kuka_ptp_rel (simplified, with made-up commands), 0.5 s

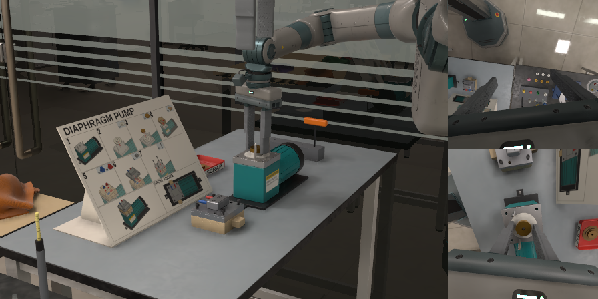R joints 78 50 -90 120 -102 86 14, 511 -239 149, 0 0 -100, 83 -55 0, 44. L joints 8 123 14 115 129 -95 28, 377 460 533, 0 0 -100, 0 100 0, 128. Torso joints 789. Base. Camera 198 1347 640, 24 -93 -30, -97 -25 0

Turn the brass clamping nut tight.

R: PTP_REL {A1 0.22, A2 0.03, A3 -0.24, A4 0.16, A5 -0.01, A6 -0.01, A7 11.63}
R: GRIP(0.0)
L: PTP_REL {A1 0.10, A2 -0.02, A3 -0.02, A4 0.02, A5 0.02, A6 -0.06, A7 0.01}
